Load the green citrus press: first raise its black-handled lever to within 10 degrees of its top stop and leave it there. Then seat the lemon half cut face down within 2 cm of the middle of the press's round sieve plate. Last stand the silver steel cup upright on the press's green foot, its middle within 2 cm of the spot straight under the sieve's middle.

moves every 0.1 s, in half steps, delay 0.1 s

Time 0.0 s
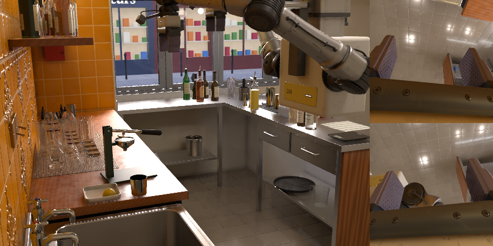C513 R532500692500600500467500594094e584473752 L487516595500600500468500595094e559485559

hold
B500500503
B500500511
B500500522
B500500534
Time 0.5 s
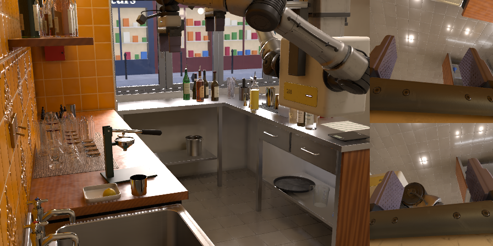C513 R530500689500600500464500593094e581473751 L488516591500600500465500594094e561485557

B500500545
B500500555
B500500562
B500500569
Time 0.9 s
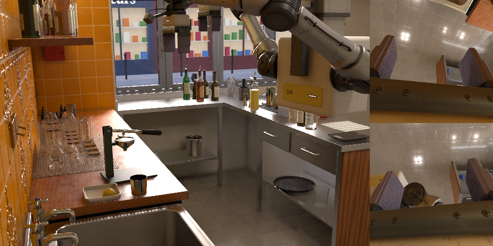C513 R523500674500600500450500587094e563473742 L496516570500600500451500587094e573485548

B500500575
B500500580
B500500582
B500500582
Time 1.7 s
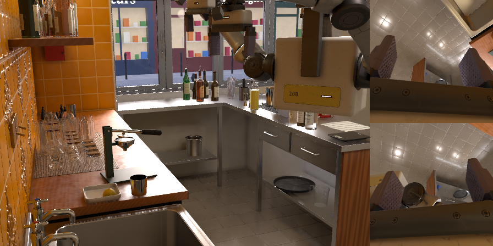C513 R515500624500600500417500556094e521473703 L536516519500600500418500557094e615485533

B500500560
B500500551
B500500542
B500500531
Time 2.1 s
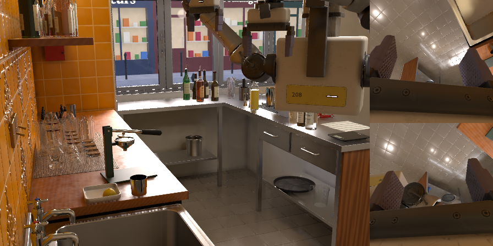C513 R518500607500600500409500542094e511473686 L555516506500600500410500543094e631485533

B500500519
B500500508
hold
hold
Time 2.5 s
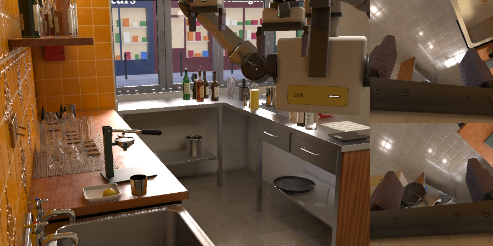C513 R518500603500600500408500539094e510473682 L560516504500600500408500540094e634485533

hold
hold
R500504500 L500504500
R500518500e500518500 L500518500e500518500
R500532500e500534500 L500532500e500534500
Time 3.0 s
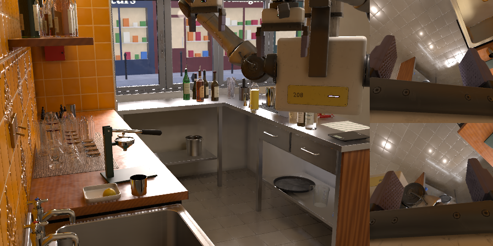C513 R518502603500600500408500539094e509474682 L559518503500600500408500540094e635486533

R500538500e502540500 L500538500e498542502
R500528500e502530500 L500528500e500530502
R500514500
hold
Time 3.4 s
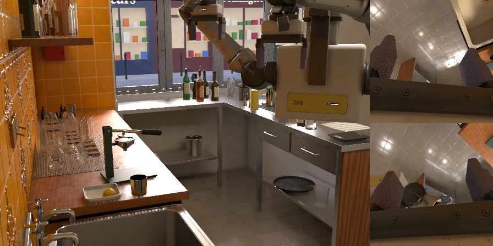C513 R519508603500600500408500539094e510480682 L560524504500600500408500540094e634493533

L500500500
R500502500
hold
R498502502500502500474
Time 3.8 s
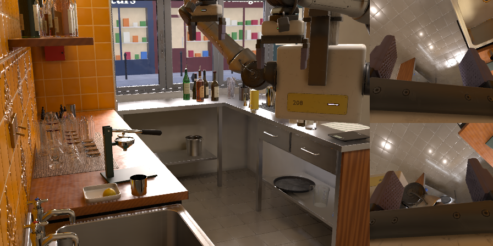C513 R519508603500600500408500539094e510480682 L560524504500600500408500540094e635493533

R491510507502508502500
R479522516504516504500
R462538531506530505500
R448556547509546507500
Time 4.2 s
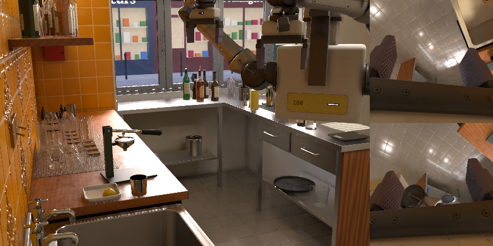C513 R514512606498600503414497550085e509483685 L560524504500600500408500540094e635493533

R431574560511562511500e500534546
R422586571513572517500e510530549
R420590577514576521500e518522549
R422590579514578523500e524512542
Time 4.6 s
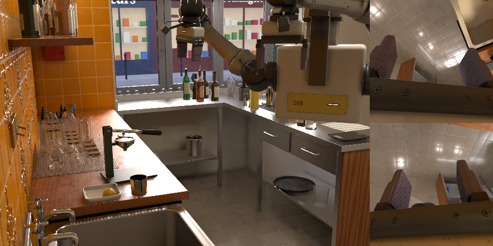C513 R499529620491599514448484584068e509490695 L560524504500600500408500540094e635493533

R424590581512578527500e529500534
R428588580513576531500e530492522
R435584582511574533500e527486512
R439584581509574535500e517490507
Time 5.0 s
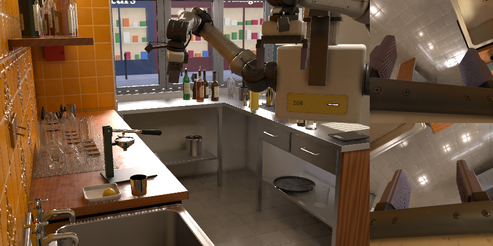C513 R484548636484594529504471596068e515489700 L560524504500600500408500540094e634493533

R445580581507572540500e499514514
R449580581508572544500e491520511
R453578582506570548500
R457576582506566550500
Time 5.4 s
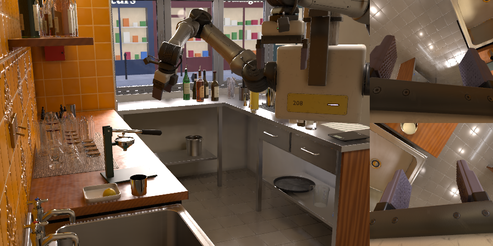C513 R473565653475587544558477578068e514492702 L560524504500600500408500540094e634493533

R461574582504564552500
R464574579502562554500
R468570579501558556500
R474566578501554558500
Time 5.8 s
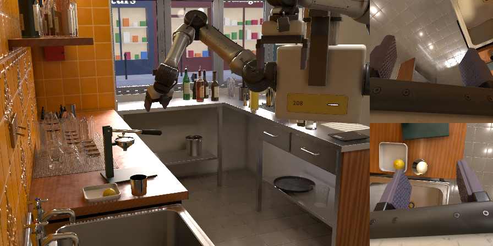C513 R465580670468575558590505544068e510494700 L560524504500600500408500540094e634493533

R478564578499552560500
R482564578499548562500
R486562577499544564500
R490560577497542564500
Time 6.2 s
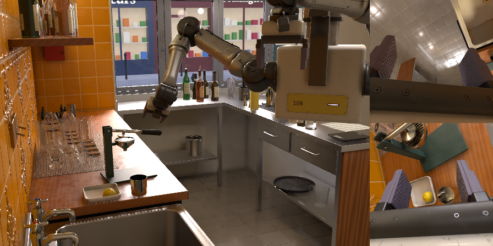C513 R462594686461560570589545511068e503502699 L560524504500600500408500540094e634493533

R492558577496540567500
R494556577496536569500
R500554576496532571500
R504552574496528571500
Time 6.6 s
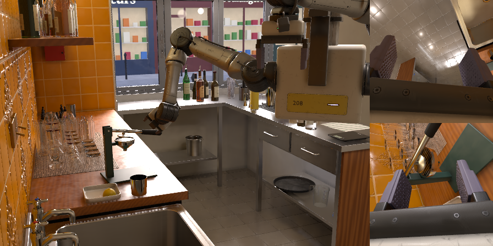C513 R461606702456542579557581489068e497514699 L560524504500600500408500540094e634493533

R506550572496524571500
R508548570496520569500
R509542561497516560500
R510532549498512550500
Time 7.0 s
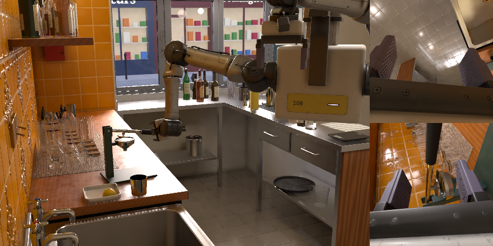C513 R462616716453523585511597480068e491526696 L560524504500600500408500540094e634493533

R507522534497508534500
R504514522498504522500
R501506512
R502502504500500504500
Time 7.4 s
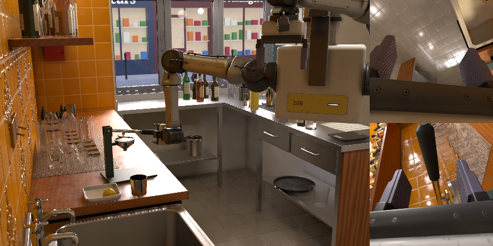C513 R463620721453515587492597479068e489532694 L560524504500600500408500540094e634493533

hold
hold
R499496492
R500490482500500498500
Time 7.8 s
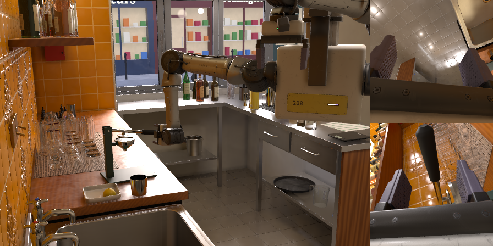C513 R464619721452515587491597479068e489532694 L560524504500600500408500540094e634493533

R501482466498500498500
R500474454496500498500
R500466448496500498500
R500464450494500497500
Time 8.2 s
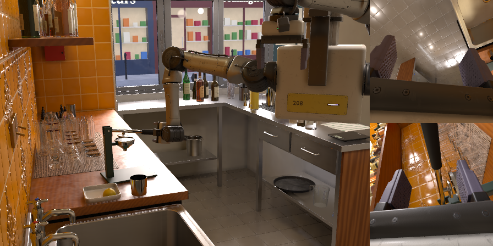C513 R464614712453517586493597476068e491528695 L560524504500600500408500540094e634493533

R504470472494500497500e520474522
R506478498492500497500e522472522
R506490528492500497500
R504500544494500497500
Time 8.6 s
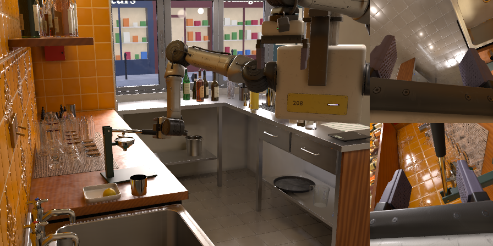C513 R465609710453524585496596471068e495522699 L560524504500600500408500540094e634493533

R503506540
R502506526498500498500
R501504514
R500500506
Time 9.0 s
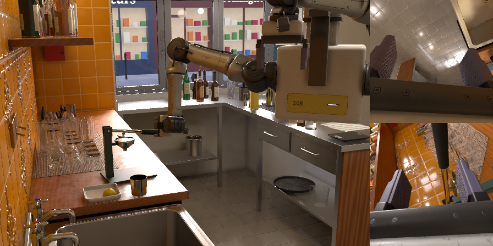C513 R465610717454526585497595469068e496520700 L560524504500600500408500540094e634493533

hold
hold
R497506506
R493514517500498500500
R490526529
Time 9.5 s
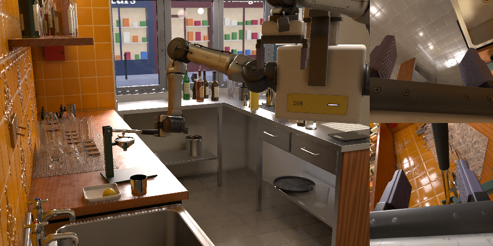C513 R465611718453526585497595469068e495521700 L560524504500600500408500540094e634493533

R485534541
R478538552500498502500
R475536558500498502464
R473528558
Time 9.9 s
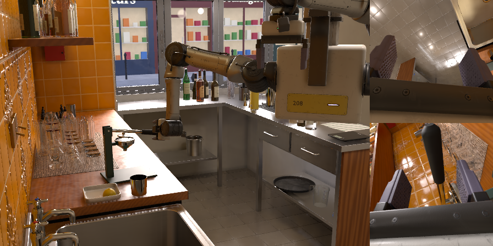C513 R461618727452525584497595470068e492527697 L560524504500600500408500540094e634493533

R472520552
R477514538
R486508525
hold
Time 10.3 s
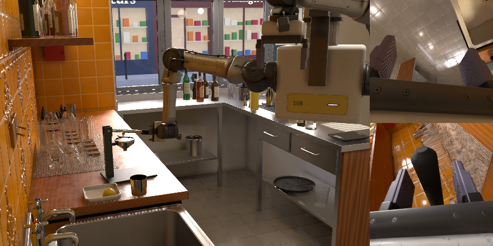C513 R456622737452525584496595469049e490530696 L560524504500600500408500540094e634493533

hold
R500500500
hold
R500498500500500498500
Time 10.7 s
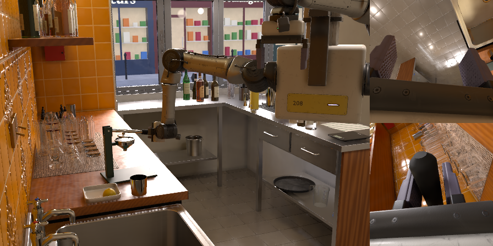C513 R455623738452525584497595469032e490530696 L560524504500600500408500540094e634493533

R502488500501500494500
R502474502505500488500e513474513
R502450502512500479500e522456518
R500426502517500468500
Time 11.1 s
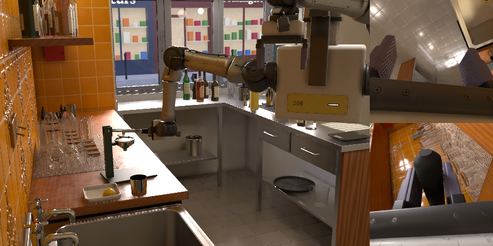C513 R456618737454526585505596473032e493525698 L560524504500600500408500540094e635493533

R494402500521500458500 L498500500
R488388497524500452500
R475380490528500448500
R465380485530500445500e524424478
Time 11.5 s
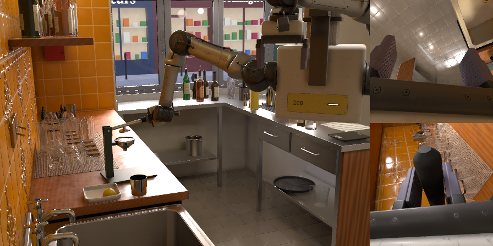C513 R454596737463525589537592489032e499507698 L560524504500600500408500540094e634493533

R452384478530500445500e518436472
R444390475528500446500
R433398467528500446500
R425408462528500446500
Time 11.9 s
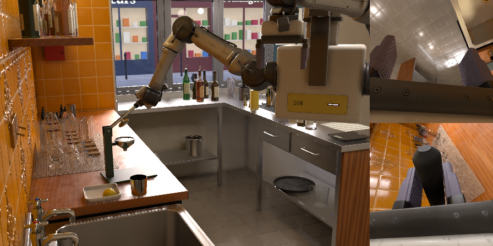C513 R443574731472519594570571506032e501496691 L560524504500600500408500540094e634493533

R414418457528500446500
R408428453528500446500
R404442452528500446500
R402454450528498446500e457544461
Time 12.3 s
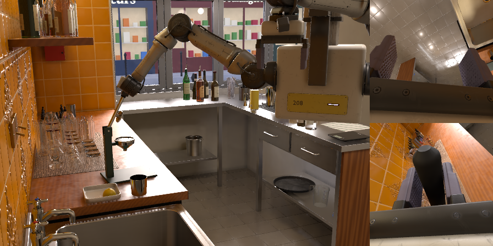C513 R425559722478510597592537517032e494498680 L560524504500600500408500540094e634493533

R412466455524498452500
R427478462519500462528
R446486472514500473500
R466494483509498483500
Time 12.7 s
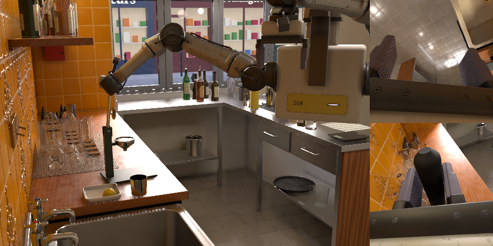C513 R410554714480502598598507520032e487508674 L560524504500600500408500540094e634493533

R483496491505498492500
hold
hold
hold
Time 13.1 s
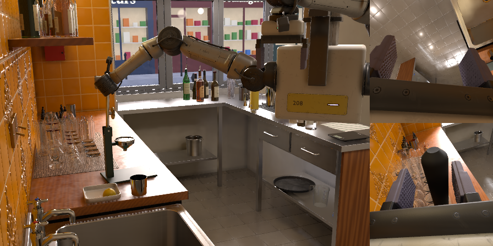C513 R408553713480500598598503520060e486509673 L560524504500600500408500540094e634493533

hold
hold
R501500492
R504502482
R509506465498500498500
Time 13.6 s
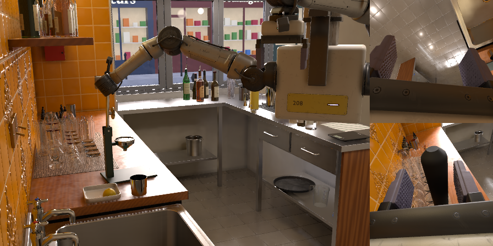C513 R408553711479500598598503521060e486509673 L560524504500600500408500540094e634493533

R512514453494500499500
R517534440482500496500
R521560436469500495500
R523588438455502492500
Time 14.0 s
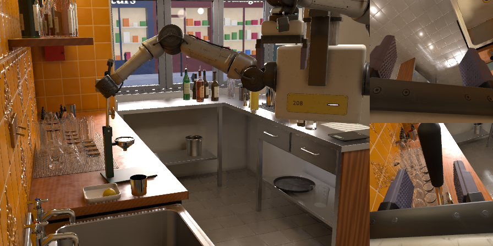C513 R411560700479513597598503520060e486508672 L560524504500600500408500540094e634493533

R525614440445502489500
R525628440441500487500
R521636438439500487500
R517638434441502489500
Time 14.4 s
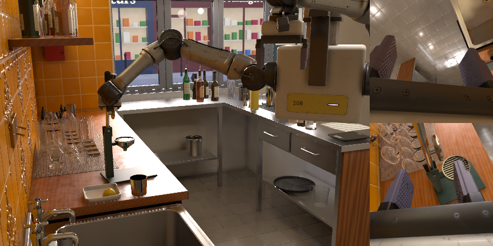C513 R416586687483553583598502519060e485516678 L560524504500600500408500540094e634493533

R514636433443502491500
R512634431447500490500
R508632431451500490500
R502630430455500492500
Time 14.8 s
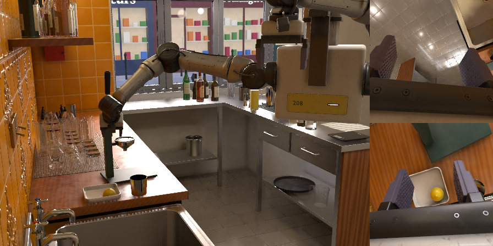C513 R419614672489581558599501517060e482531680 L560524504500600500408500540094e634493533

R498628428457500492500
R496626428461500493500
R494620428465500495500
R493604436473500494500
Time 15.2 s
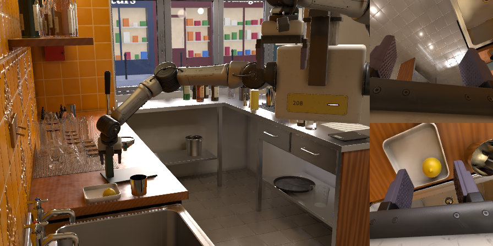C513 R418640657494594532599501516060e481553677 L560524504500600500408500540094e634493533

R492586449480500496500
R493560464486500497500
R496538480492500499500
R497518490496500500500
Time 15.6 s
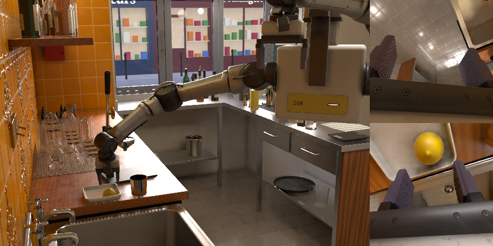C513 R417654648497598521599499516060e482568671 L560524504500600500408500540094e634493533

hold
hold
hold
hold
R497506508500500500497
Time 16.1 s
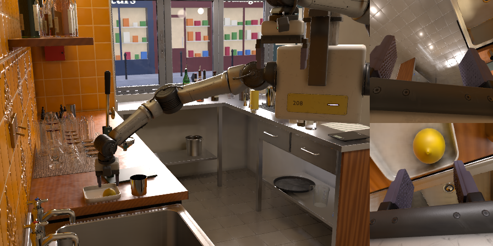C513 R417655648497598521599500516060e482569671 L560524504500600500408500540094e634493533

R495516514
R496530520500500502500
R496540522
R498544518
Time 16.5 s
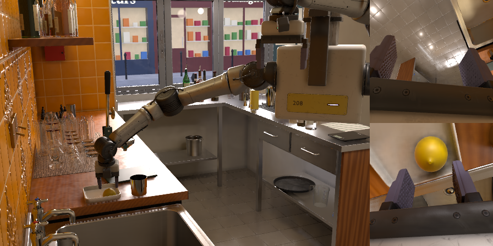C513 R416660652496598521599500516057e483573669 L560524504500600500408500540094e634493533

R499540510
R498528502
R498518500
hold
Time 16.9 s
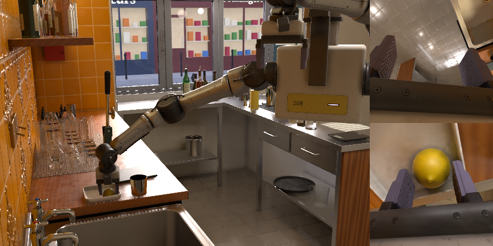C513 R416667653496598521599500516057e484579665 L560524504500600500408500540094e634493533

hold
hold
R500500500500500500497
hold
hold
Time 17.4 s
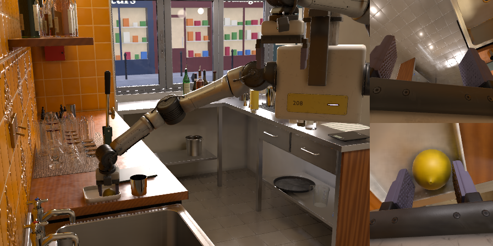C513 R416667653496598521599500516057e484579665 L560524504500600500408500540094e634493533

R500500500500500500497
hold
R500500500500500500497
hold
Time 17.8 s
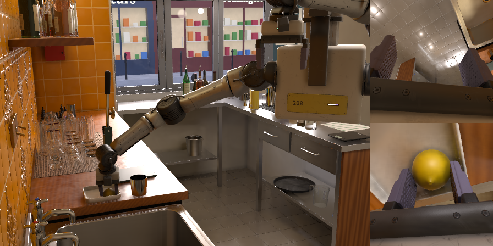C513 R416667653496598521599500516048e484579665 L560524504500600500408500540094e634493533

R500500500500500500497
hold
hold
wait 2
R500492500
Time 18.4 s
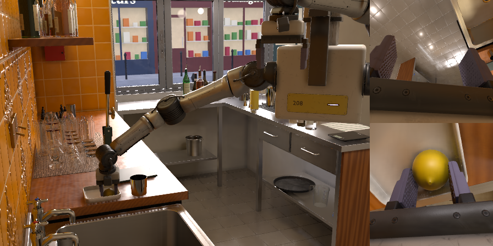C513 R416667653496598521599500516047e484579665 L560524504500600500408500540094e634493533

R500484500
R502468506500498500500
R509454511498496500500
R518434525498492500500
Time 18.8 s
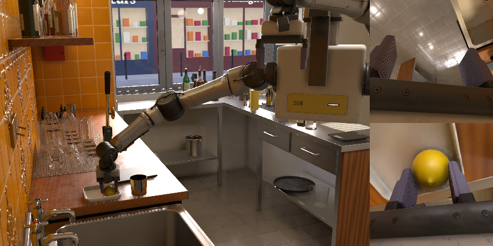C513 R417661654496598520599501517047e483572671 L560524503500600500408500540094e634493533

R527422536498486500500
R538412547500482498500
R547408556500478498500e496330518 Le502500500
R549406562498474498500
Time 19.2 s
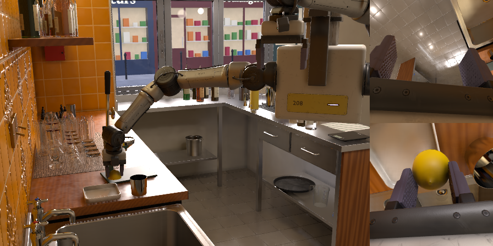C513 R424644663493598519596501530047e481542679 L560524504500600500408500540094e634493533

R550404570498474498500
R546406574500472498500
R543408579500470498500
R537414583500466498500
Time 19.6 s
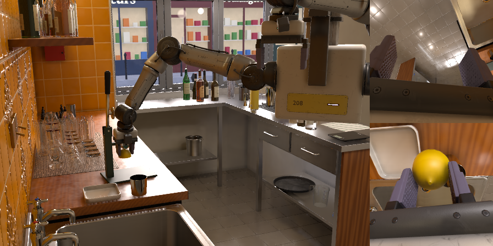C513 R434625678490598516588501548047e487514681 L560524503500600500408500540094e634493533

R530420590500462500500
R518434597500460500500
R504450600500458500500
R484476598500456500500
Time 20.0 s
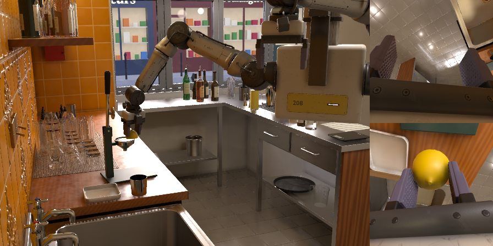C513 R438611697485598513570501571047e499504694 L560524504500600500408500540094e634493533

R468496593502456500500
R460518576502462502500
R459526558502470502500
R465524537502478502500
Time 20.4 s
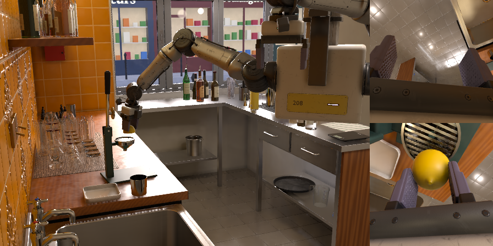C513 R430613714482598509548501587047e502515705 L560524504500600500408500540094e634493533

R474518522502486502500
R485510509
R494504502502500500500
hold
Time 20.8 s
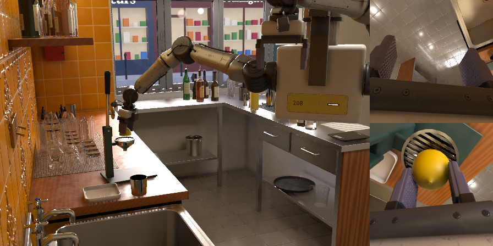C513 R427615717481598508543501590047e500520706 L560524504500600500408500540094e634493533

hold
R500502500
R498508500
R498516498
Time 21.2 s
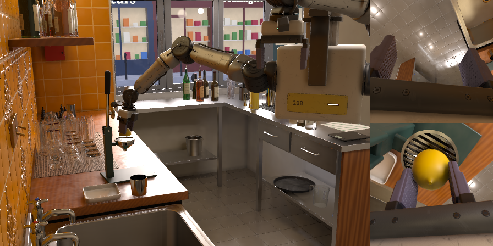C513 R427616717481598509543500590047e500521705 L560524504500600500408500540094e634493533

R496520496
R496524498
R496524498
R498518498
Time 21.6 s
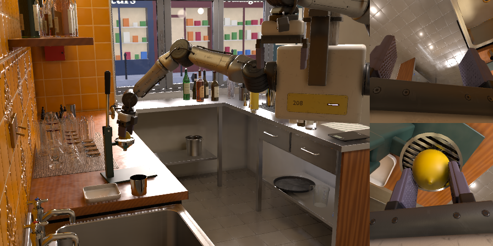C513 R426621716481598509543500590047e498524704 L560524504500600500408500540094e634493533

R498512500502500500514
hold
hold
hold
